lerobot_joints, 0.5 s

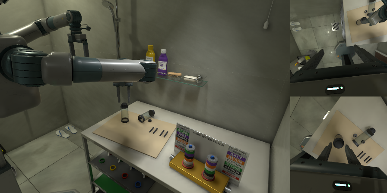R joints 81 32 -92 97 81 -85 33, 617 -145 176, 0 0 -100, 55 -84 0, 55. L joints 105 31 -81 116 -71 99 -92, 490 104 446, 0 0 -100, 0 -100 0, 128. Torso joints 821. Base. Camera -158 -860 678, 75 52 -41, 57 -82 1
{"right_j1.pos": 80.9, "right_j2.pos": 31.6, "right_j3.pos": -91.7, "right_j4.pos": 97.1, "right_j5.pos": 81.3, "right_j6.pos": -84.6, "right_j7.pos": 32.7, "right_grip.pos": 43, "left_j1.pos": 105.2, "left_j2.pos": 31.0, "left_j3.pos": -80.8, "left_j4.pos": 116.0, "left_j5.pos": -70.7, "left_j6.pos": 99.3, "left_j7.pos": -92.4, "left_grip.pos": 100, "t1.pos": 820.5, "forward.pos": 0.0, "left.pos": 0.0, "turn_left.pos": 0.0}

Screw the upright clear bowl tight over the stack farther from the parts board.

{"right_j1.pos": 79.5, "right_j2.pos": 31.4, "right_j3.pos": -91.8, "right_j4.pos": 96.4, "right_j5.pos": 80.1, "right_j6.pos": -83.7, "right_j7.pos": 37.3, "right_grip.pos": 43, "left_j1.pos": 105.2, "left_j2.pos": 31.0, "left_j3.pos": -80.8, "left_j4.pos": 115.9, "left_j5.pos": -70.8, "left_j6.pos": 99.3, "left_j7.pos": -92.5, "left_grip.pos": 100, "t1.pos": 820.5, "forward.pos": 0.2, "left.pos": 0.1, "turn_left.pos": 0.0}
